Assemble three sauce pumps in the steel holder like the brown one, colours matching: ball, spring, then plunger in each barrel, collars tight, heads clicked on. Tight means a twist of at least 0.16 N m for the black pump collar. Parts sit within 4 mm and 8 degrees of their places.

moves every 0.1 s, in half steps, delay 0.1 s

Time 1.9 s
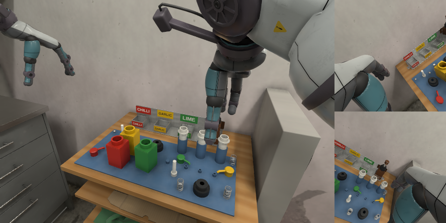C527 R529546333500600500546500589119t521486652i530630654m506630655e584537227 L405543399500600500453499412119t521514652i530370654m506370654e295548359

hold
R500496500 L500496500
R499486498e502508515 L499486498e509504511
R499472498e503508524 L499472498e515502517
R500462500e502500527 L500462500e519494519
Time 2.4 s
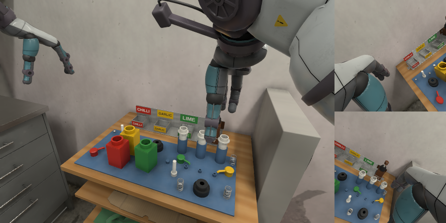C527 R529543333500600501546499589119t521486652i530630654m506630655e584538228 L404541399500600500453500412119t521514652i530370654m506370654e296549359

R500452500e500488526 L500452500e520484518
R499448498e497480523 L499448498e519476516
R499452498e498476515 L499452498e517474513
R500458500502500499500e497474511 L500458500e512476509
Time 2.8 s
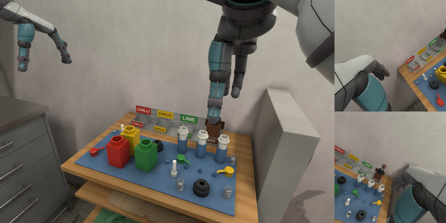C527 R529533333500600501546500589119t521486652i530630654m506630655e584536234 L404531399500600500453500412119t521514652i530370654m506370654e300546363

R501458502e497472511 L500458500e511472507
R500456500e496468509 L500456500502500499500e510470505
R500452500e495464510 L500450500e513468506
R500458500e497468507 L500460500e510470505
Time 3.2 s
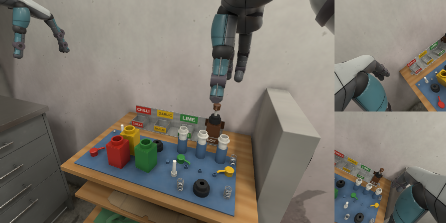C527 R529524333500600501546499589119t521486652i530630654m506630655e583530236 L404522399500600500453500412119t521514652i530370654m506370654e302540364

R500458500e495466508 L500458500e511468507
R500458500e495466508 L500456500e510466505
R500458500e495468508 L500458500e515468505
R500462500e497470507 L500462500e512470504
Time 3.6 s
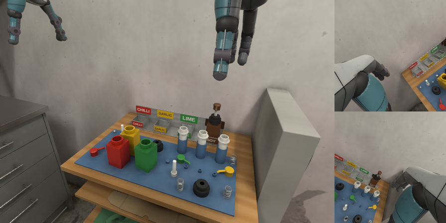C527 R529514333500600501546499589119t521486652i530630654m506630655e583523237 L404512399500600500453500412119t521514652i530370654m506370654e304533365

R500456500e494466506 L500458500e514468503
R500454500e494462506 L500454500e515466505
R500462500e494470506 L500462500e515474505
R501474502e495476503 L501472502499500503500e512478504
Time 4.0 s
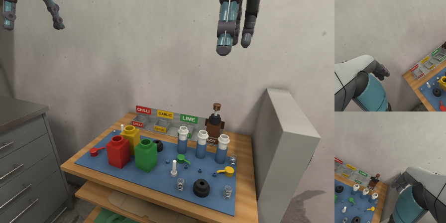C527 R529505333500600501546499589119t521486652i530630654m506630655e582516238 L404503399500600500453500412119t521514652i530370654m506370654e307527366

R502484503498500501500e497482499 L502484503e507484500
R502498503e498496504 L502496503e512500504
L501502502
hold
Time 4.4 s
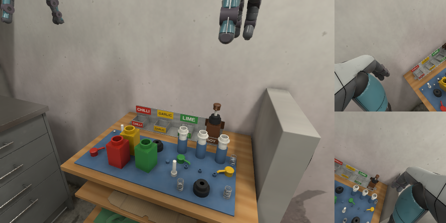C527 R529503333500600500547500589119t521486652i530630654m506630655e581512238 L405501399500600500453500412119t521514652i530370654m506370654e309524367

L500496500500500500500
hold
R501496495 L503498498t500499500i500501500m500502500
R513488471e506480459 L521504492t500495501i500505501m500505500e503486501
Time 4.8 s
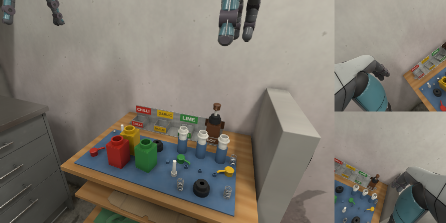C527 R529503333500600500546500589119t521486652i530630654m506630655e581513239 L405501399499600500453499412119t521514652i530370654m506370654e309525367

R525478445e509460415 L542514484500498500500t500492501i500508501m500508500e504480502
R537468419e507462393 L561532472t500490501i500510501m500510500e499470498
R541466407e506484398 L575554466502496499500t500490500i500510500m500511500e496472498
R541466407e503498409 L576566468t500489500i500510500m500511500e513486506
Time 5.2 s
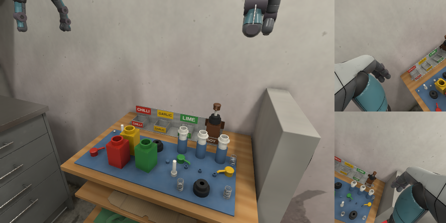C527 R534499321500600500546500589119t521486652i530630654m506630655e582508225 L414507396499600500454499411103t522504653i530381655m506380654e310521367

R539466415 L577574472499496498500t500489500i500510500m500511500
R534472430 L574580476t500489500i500510500m500511500
R527478444 L573580477499498498500t500489500i500511500m500511500
R515486467 L569582474501498497500t500489500i500510500m500511500
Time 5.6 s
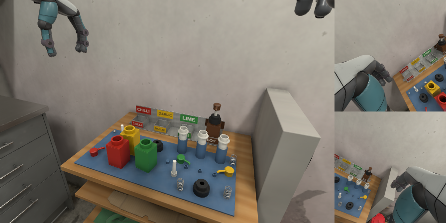C527 R542492304500600501546499589119t521486652i530630654m506630655e583508207 L430522389499600499457499410077t522491653i530394655m506394654e316522371

R506494487 L566582474502498499500t500499500i500501500m500501500
L564586475500498500500t500490499i500506499m500503499e542530519
R499500503 L564588478500496500500t499500500i500502500m500502500
L559590478t500497500i500505500m500505500
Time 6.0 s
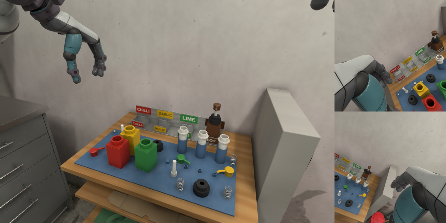C527 R543491301500600501546499589119t521486652i530630654m506630655e582509203 L444540384500600500458500409061t522482653i530402654m506400654e325528375

L555592478t500497500m500501500
L550594479501498497500t501485499i500510499m500503500e537544508
L547596481t500499500i500501500m500501500e534544505
L538598486i500498500e526548500
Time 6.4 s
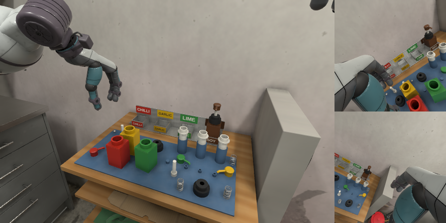C527 R543491301500600501546500589119t521486652i530630654m506630655e582508204 L455560379500600500460500408047t522474653i530408654m506404654e335537378

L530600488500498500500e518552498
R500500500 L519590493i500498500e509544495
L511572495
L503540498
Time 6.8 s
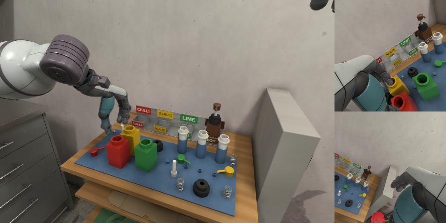C527 R543491301500600501546500589119t521486652i530630654m506630655e582508203 L461579377500600500461500408055t521479653i530404655m506404654e339547378

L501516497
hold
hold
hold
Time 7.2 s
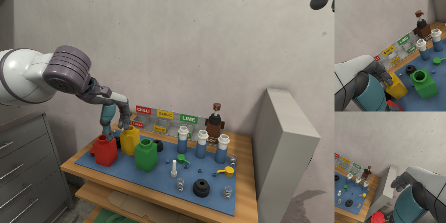C527 R543491301500600501546500589119t521486652i530630654m506630655e582508203 L461583376500600500461500408055t521480653i530404655m506404654e339550377

L489496502500498500500
L479494504
L472500503500496500500
L473506502500496500500
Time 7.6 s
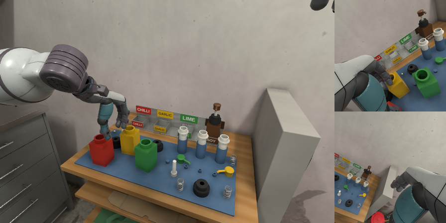C527 R543491301500600501546500589119t521486652i530630654m506630655e582508203 L458582377500600500462500408055t521480653i530404655m506404654e337550376

L482506502
hold
hold
L503500501
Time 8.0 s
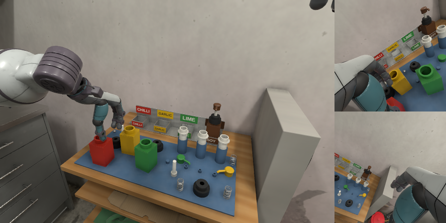C527 R543491301500600501546500589119t521486652i530630654m506630655e582508203 L455583377500600500463500407055t521480653i530404655m506404654e333550375

hold
hold
L482494502502502499500
L464488506503506501500
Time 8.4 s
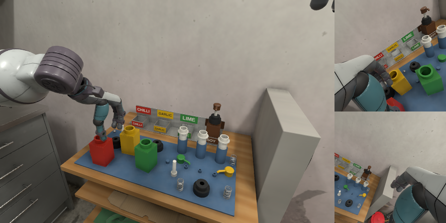C527 R543491301500600501546500589119t521486652i530630654m506630655e582508203 L455583377500600500463500407055t521480653i530404655m506404654e333550375

L450496507501508502500
L454508505498510501500e437486477
L470510504
hold
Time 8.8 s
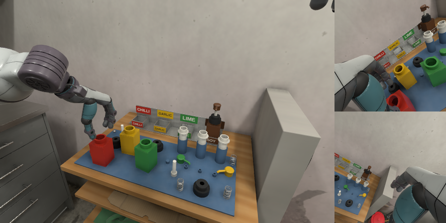C527 R543491301500600501546500589119t521486652i530630654m506630655e582508203 L446583379500600501458501409055t521480653i530404655m506404654e323548372

hold
hold
hold
hold
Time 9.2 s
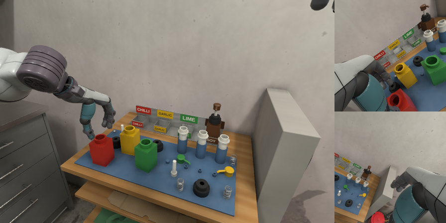C527 R544491301500600501546500589119t521486652i530630654m506630655e582508204 L446583379500600500458500409055t521480653i530404655m506404654e321547371

L500518500
L502536499
L502540499
L500530500
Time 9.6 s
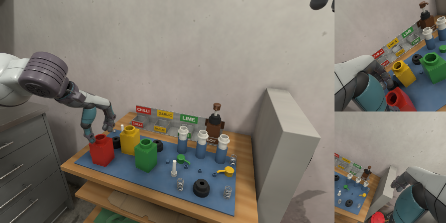C527 R543491301500600501546500589119t521486652i530630654m506630655e582508204 L446588379500600500458500409055t521480653i530404655m506404654e320549370

L498518501
hold
hold
hold
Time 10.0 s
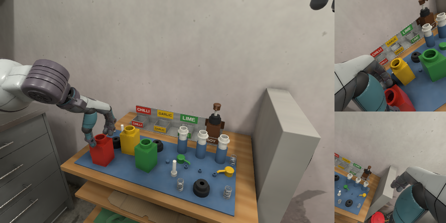C527 R543491301500600501546500589119t521486652i530630654m506630655e582508204 L446591379500600500458500409055t521480653i530404655m506404654e320551370

Lt500498500i500502500m500501500
Lt500495500i500505500m500505500
hold
Lt500496500i500505500m500504500
Lt500496500i500505500m500504500
Li500505500m500504500
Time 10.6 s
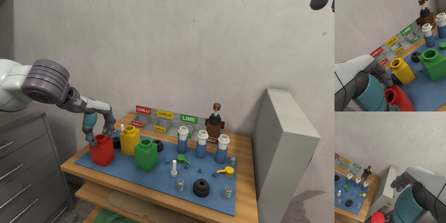C527 R543491301500600501546500589119t521486652i530630654m506630655e582508204 L446591379500600500458500409046t521475653i530410655m506409654e320551370

Lt500497500i500505500m500504500
Lt500496500i500505500m500504500
Lt500496500i500505500m500504500
Lt499500500i500501500m500504500
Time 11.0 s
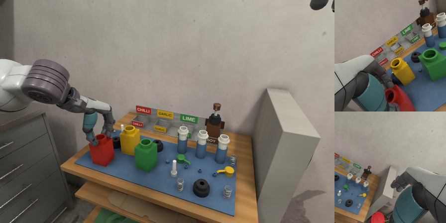C527 R543491301500600501546500589119t521486652i530630654m506630655e582508204 L446591379500600500458500409037t522472653i530416655m506414654e320551370

Lt500501500m500504500
Lt500493499i500505499m500501500
Lt501484497i500509498m500502499
Lt501484497i500510498
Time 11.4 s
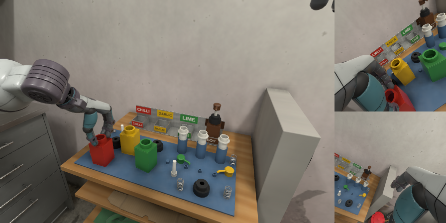C527 R543491301500600501546500589119t521486652i530630654m506630655e582508204 L446591379500600500458500409034t521471653i530417655m506416655e320551370

Lt501485497i500510498m500505499
Lm500506498
hold
Lm500505498
hold
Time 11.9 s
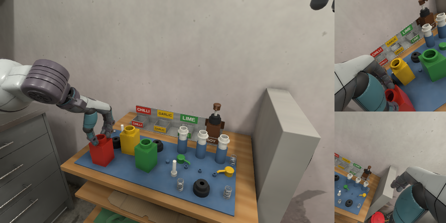C527 R543491301500600501546500589119t521486652i530630654m506630655e582508204 L446591379500600500458500409032t521470653i530419655m506416654e320551370

L500496500t502484496i499510497
L500476500
L501450502t502483496
L503422505502500499500t502482496i500511497m500506498e510462513
L506404510t502481496i500512497e512454516
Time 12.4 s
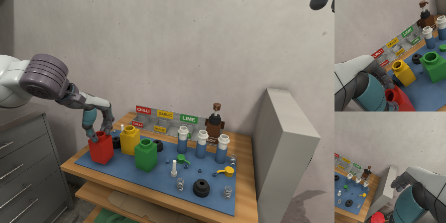C527 R543491301500600501546500589119t521486652i530630654m506630655e582508204 L446586379500600500458500409031t522469653i530419655m506416654e320549370

L509396523t502480495i499513496m501507498e518454517
L512402539501500497500e520460514
L519420561502500496500e519470512
L526442580503502493500e520482509
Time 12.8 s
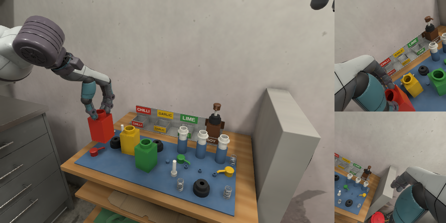C527 R543491301500600501546500589119t521486652i530630654m506630655e582508204 L448566383501600501458502409031t522469653i530419655m506416654e324540373

L530474592503502493500e519496507
L531498601503500493500e516508507
L532522602505500492500e515516505
L531536601505502492500
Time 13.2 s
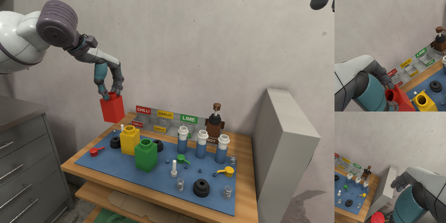C527 R543491301500600501546500589119t521486652i530630654m506630655e582508203 L454558402505600503457504410031t522469653i530419655m506416654e328538375

L529542597505502492500
L528548593503500493500
L530552592503500493500e524522504
L530554592506500494500
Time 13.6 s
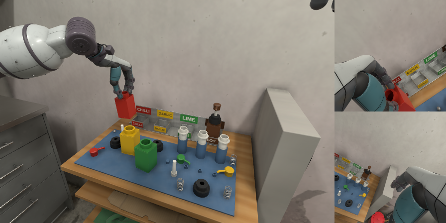C527 R543491301500600501546500589119t521486652i530630654m506630655e582509204 L461567422509600504456507410031t522469653i530419655m506416654e333543377

L527550587
L525548579504500495500
L520536563
L512530542
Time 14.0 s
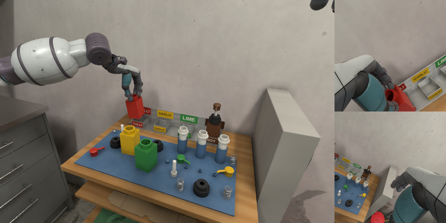C527 R543491301500600501546500589119t521486652i530630654m506630655e582508204 L467576440511599505456510411031t522469653i530419655m506416654e340547378

L507516519
L501506506
hold
hold
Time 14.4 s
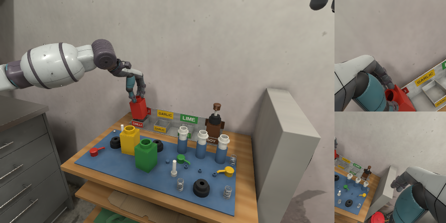C527 R543491301500600501546500589119t521486652i530630654m506630655e582508204 L469580446512599506456511411031t522469653i530419655m506416654e343549378

L502504499
L503508498503502501500
L503510498
L500508500
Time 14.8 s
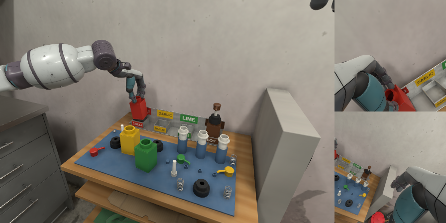C527 R543491301500600501546500589119t521486652i530630654m506630655e582508204 L469581446512599507456512411031t522469653i530419655m506416654e343550378

L498506501
L497506499
L496504498
L493502497
